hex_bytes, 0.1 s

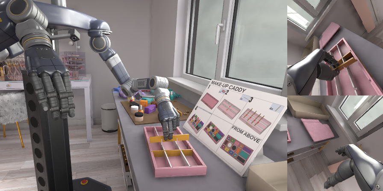R -196 131 411, 0 100 0, 68 0 -73, 96, tips 15 -12 123, 21 106 124, 4 106 125, -13 107 122, -28 104 102. L 104 335 682, 16 98 -9, -13 11 98, 0, tips 15 -39 124, 24 -53 126, 6 -54 125, -10 -43 55, -22 -42 50. Base. Camera 1143, 1 24 97, 100 -2 0

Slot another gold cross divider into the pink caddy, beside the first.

8008008008008008000008008008008008008008008008008008008008008008007F67FB80C81180C7DFFFF800800800800800800800800800800800800800800800800800800
